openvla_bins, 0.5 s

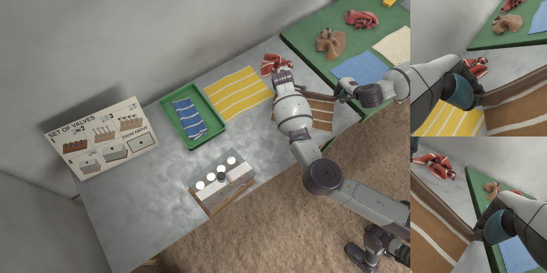R 672 -208 1370, 6 31 95, -3 -95 32, 0, tips 20 52 154, 28 65 155, 6 61 154. L 399 -266 1415, 9 35 93, -19 92 -33, 0, tips 21 -49 154, 32 -62 155, 6 -60 153. Base. Camera 1268, -6 -42 -91

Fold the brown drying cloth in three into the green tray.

135 116 156 125 130 133 0 128 128 128 128 128 128 128 128 128 134 116 156 127 128 130 0 128 128 128 128 128 128 128 128 128 128 128 128
